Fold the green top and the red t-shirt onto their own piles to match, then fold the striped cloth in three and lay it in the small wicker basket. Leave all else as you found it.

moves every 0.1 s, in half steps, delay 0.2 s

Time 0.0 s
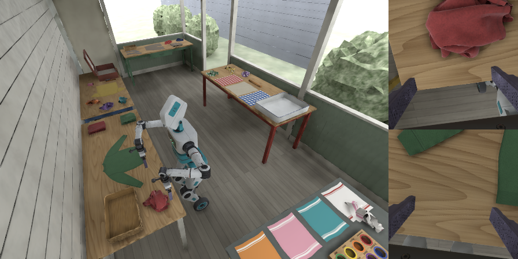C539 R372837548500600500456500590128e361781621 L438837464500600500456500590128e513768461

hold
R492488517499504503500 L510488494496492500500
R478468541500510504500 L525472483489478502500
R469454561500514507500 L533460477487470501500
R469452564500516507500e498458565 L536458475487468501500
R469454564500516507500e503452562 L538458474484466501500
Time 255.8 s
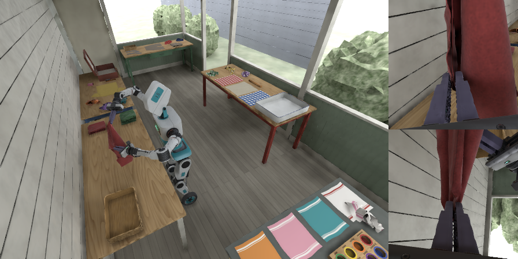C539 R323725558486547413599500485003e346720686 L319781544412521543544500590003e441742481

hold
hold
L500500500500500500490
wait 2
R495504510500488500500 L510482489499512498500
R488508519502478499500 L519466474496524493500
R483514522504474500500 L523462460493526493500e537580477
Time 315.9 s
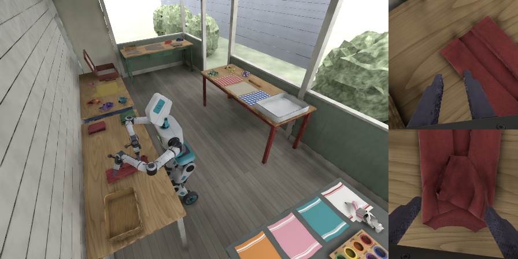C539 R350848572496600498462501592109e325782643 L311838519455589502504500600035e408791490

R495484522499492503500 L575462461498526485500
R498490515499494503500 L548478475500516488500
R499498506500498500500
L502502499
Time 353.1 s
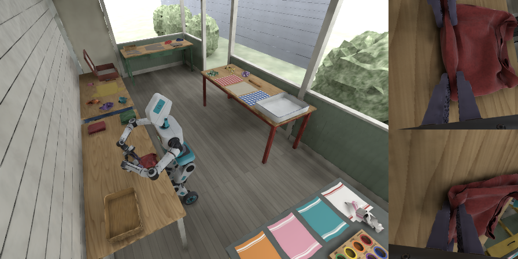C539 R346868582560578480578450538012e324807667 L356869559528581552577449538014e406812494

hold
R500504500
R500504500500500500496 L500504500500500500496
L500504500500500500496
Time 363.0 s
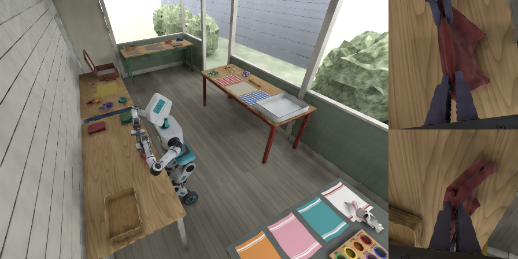C539 R354821586501587451587523543008e330779688 L365822563466592521588523543008e420784484

R453414477486500527500e509464495 L453414477486500527500e505456511
R453412477486500527500e510466496 L455414476486500527500
R456414478486500527500e509470495 L455414476486500527500
R459420478487500524500 L457420480487500524500
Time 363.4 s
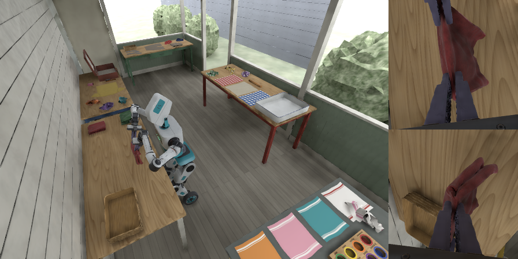C539 R344802581484581443581544540008e331772687 L355803558449585513581543539008e420774486

R473450486493500516500 L473450486493500516500
hold
R499500498498502501500 L499500498
hold
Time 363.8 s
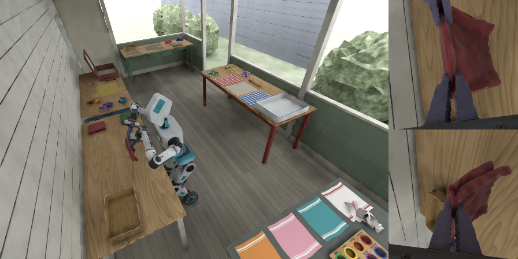C539 R337789577474574438573557537008e332767685 L348790554437578507574557536008e420768488

R499500503
hold
hold
L500500500498498501500
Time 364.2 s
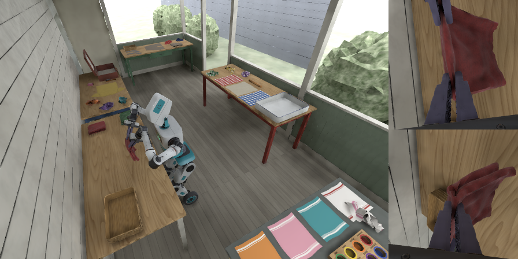C539 R336789577473574438574557536008e332767686 L348790554437577507574557536008e420768488

hold
R500500500
hold
hold
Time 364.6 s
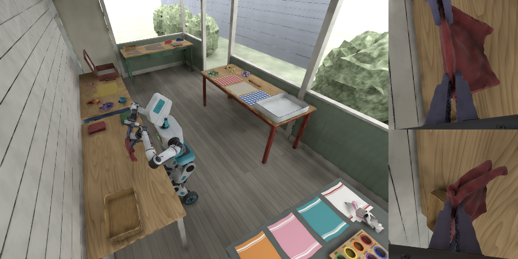C539 R337789577473574438574557536008e332767686 L348790554437577507574557536008e420768488

hold
hold
hold
hold
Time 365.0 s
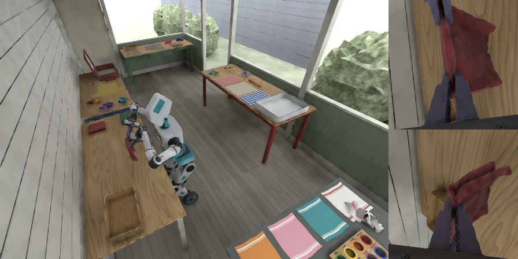C539 R337789577473574438574557536008e332767686 L348790554437577507574557536008e420768488

hold
hold
hold
hold
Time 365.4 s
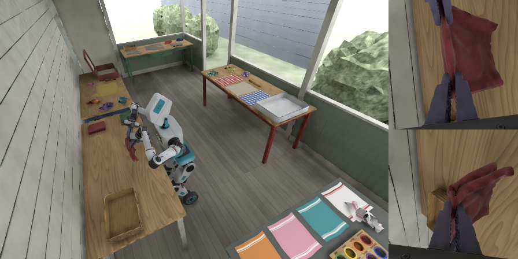C539 R337789577473574438574557536008e332767686 L348790554437577507574557536008e420768488

hold
hold
hold
hold
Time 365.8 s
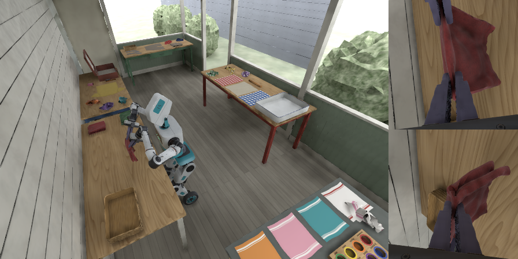C539 R337789577473574438574557536008e332767686 L348790554437577507574557536008e420768488

hold
hold
hold
hold
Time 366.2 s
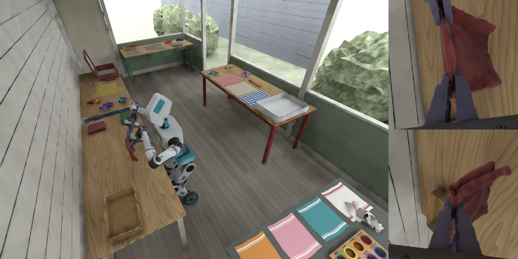C539 R337789577473574438574557536008e332767686 L348790554437577507574557536008e420768488

hold
hold
hold
hold
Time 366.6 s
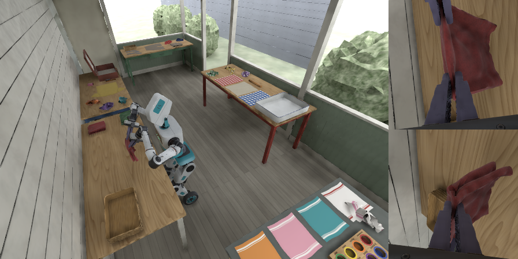C539 R337789577473574438574557536008e332767686 L348790554437577507574557536008e420768488

hold
hold
hold
hold
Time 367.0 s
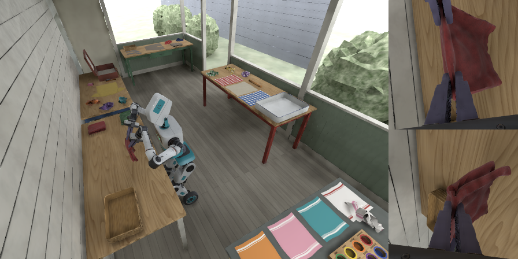C539 R337789577473574438574557536008e332767686 L348790554437577507574557536008e420768488

hold
hold
hold
hold
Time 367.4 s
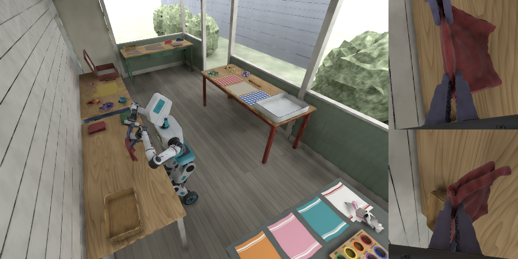C539 R337789577473574438574557536008e332767686 L348790554437577507574557536008e420768488

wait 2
B498500500
B489500500
B474500500
B459500499
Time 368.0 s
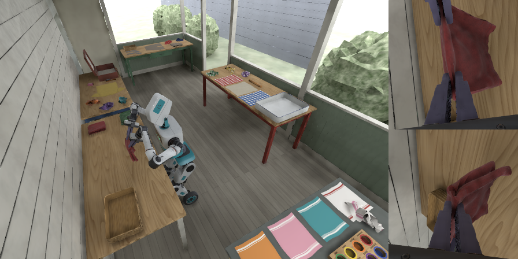C539 R337789577473574438574557536008e332767686 L348790554437577507574557536008e420768488

B449500499
B445500499
B447500500
B455500500
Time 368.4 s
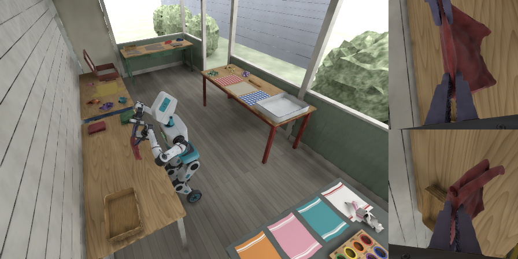C539 R353789586473574438574557536008e352767696 L365790563437577507574557536008e439768498

B467500499
B483500499
L496502498 B496500498
B502500494
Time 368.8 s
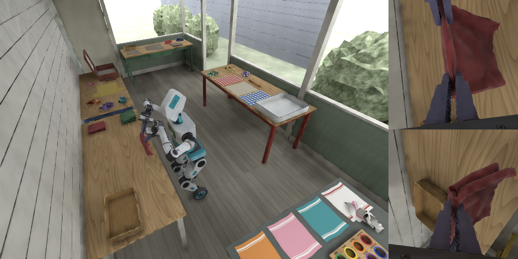C539 R370789595473573438574558536008e366767703 L381789571437577507574557536008e453768505

B502500487
B501500479
B500500472
B499500466
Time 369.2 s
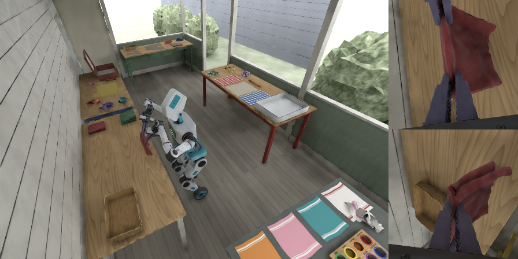C539 R368789597471574439575557534008e368767706 L379790573437577509575557534008e448768505

R499500503 L498500501500502500500 B499500459
B499500453
L501500502 B500500448
B500500443
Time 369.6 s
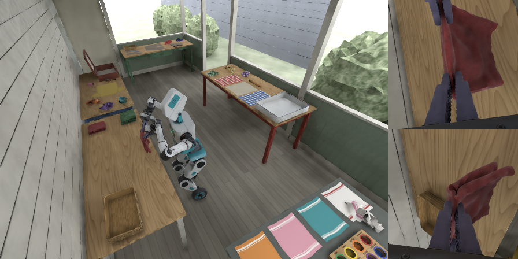C539 R366789609465574442578557525008e379767718 L374790584439577516578557525008e433768509

B500500438
B500500433
B500500429
L498500501 B500500426
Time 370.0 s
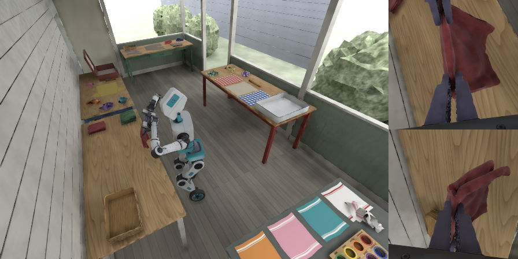C539 R364789625456574448581557513008e391767730 L368790600442577525581557513008e418768515

B500500423
B500500420
R501500502 B500500418
B500500417
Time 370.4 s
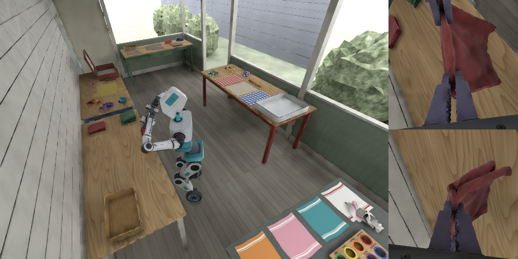C539 R367789653445574461581557492008e424767748 L364790627450577539582557492008e388768535

B500500416
B500500416
B500500416
B500500417
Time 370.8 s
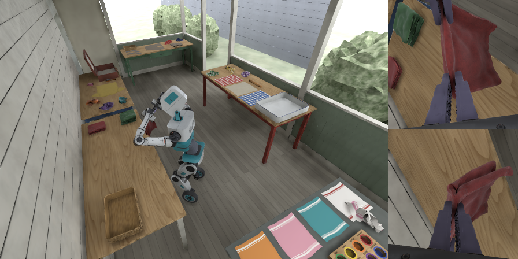C539 R375789675437574474578557475007e447767755 L366790651460577549578557474008e371768553

B500500418
B500500420
B500500423
B500500427
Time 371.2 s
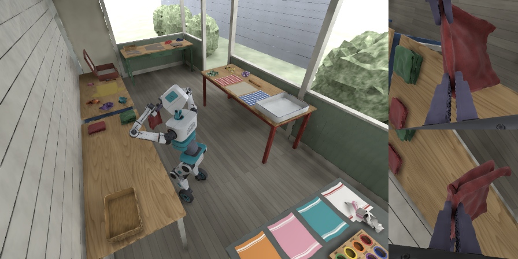C539 R390789698433573491569558456007e480767757 L376790676474577558569557455008e356768580

B500500430
B500500434
B500500439
B500500444
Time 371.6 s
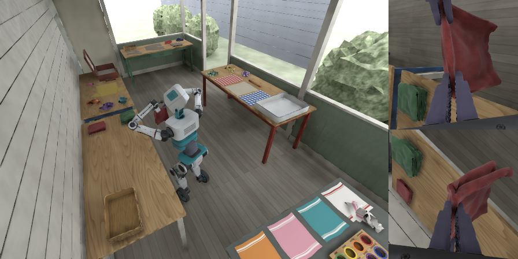C539 R410789716433573508556558440007e515767750 L391790699489577562556557440008e347768614

B500500449
B500500455
R497500499 L499500498 B500500461
B500500467
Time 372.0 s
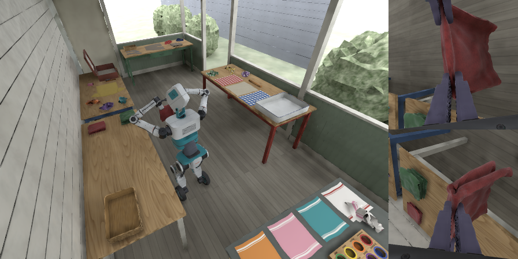C539 R425789725435573519545558432007e534767742 L403790711499577563545557431008e346768633

B500500474
B500500481
L499500498 B500500488
B500500494
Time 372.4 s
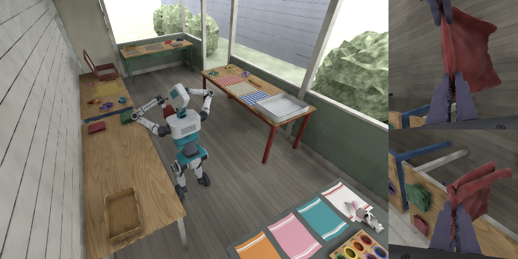C539 R434789729437573525538557428007e543767736 L411790717505577563538557427008e347768644

B502500499
B507500500
R498500501 L498500501 B514500500
B521500500
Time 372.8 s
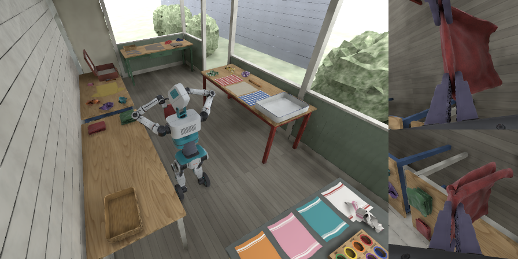C539 R436789730437573526537558427007e544767736 L413790718506577563537557427008e347768645

B527500500
B533500499
B539500499
B544500499
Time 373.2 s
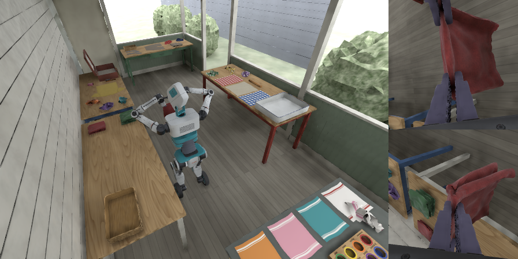C539 R431789737437573526537558427007e539767743 L409790725506577563537557427008e343768652

B549500499
B553500499
B557500500
B561500500
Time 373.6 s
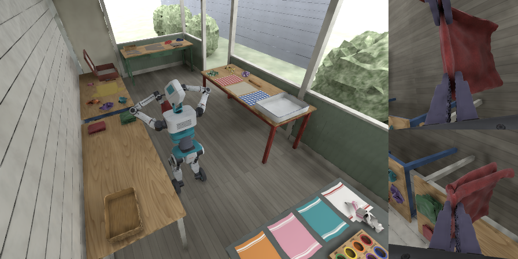C539 R423789754438573526537558427007e531767759 L400790742506577563537557427008e334768669

B565500499
B568500498
B570500499
B571500499
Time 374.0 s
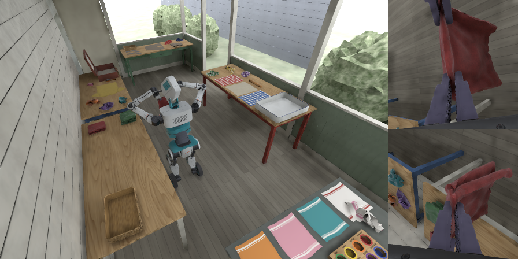C539 R411789777438574526537558427007e519767783 L388790766506577563537557427008e322768693

B572500499
B573500499
B573500499
B572500499
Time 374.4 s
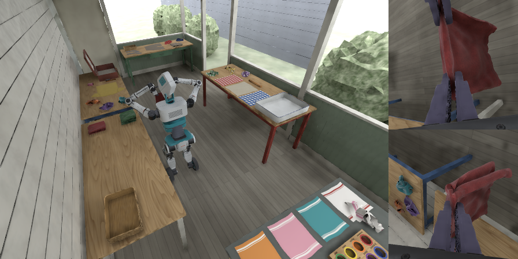C539 R397789805438574527537557427007e506767810 L374790794507577563536557426008e308768721

B571500499
B569500499
B567499499
B564499499
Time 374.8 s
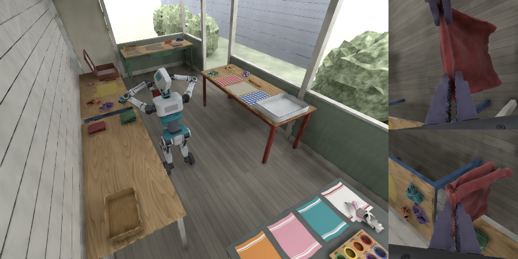C539 R383789834438574527536557427007e491767838 L360790822507577563536557426008e294768750

B561500499
B558501499
B553500499
B548500500
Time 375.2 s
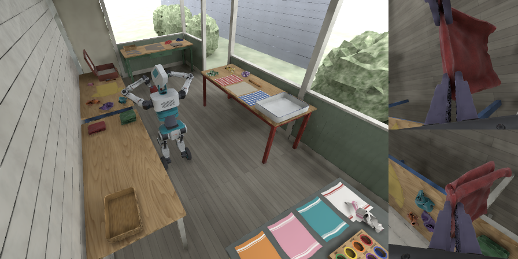C539 R371789859438574527536557427007e479767863 L348790848507577563536557426008e281768775

B543500500
B538500499
B533500499
B527500500
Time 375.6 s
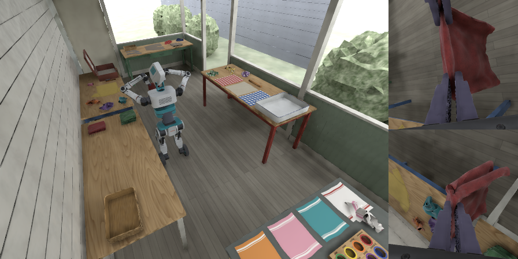C539 R360789880438574527536557427007e468767886 L337790869507577563536557426008e270768799

B520500500
B514500500
B508500500
B503500501
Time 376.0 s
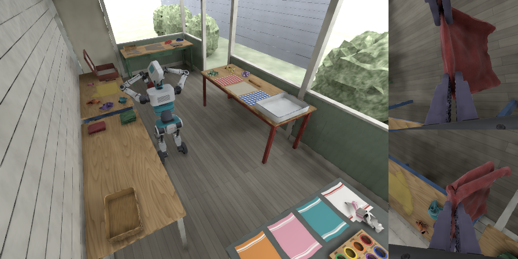C539 R356789890438574527536557426007e464767895 L333790879507577563536557426008e266768807

B501500505
B502500512
B504500519
B505500526
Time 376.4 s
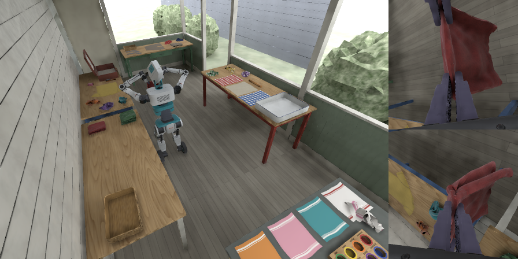C539 R355789891438574527536557427007e463767896 L332790880507577563536557426008e265768807

L499500498 B507500532
B508500538
B509500544
R497500499 B510501550
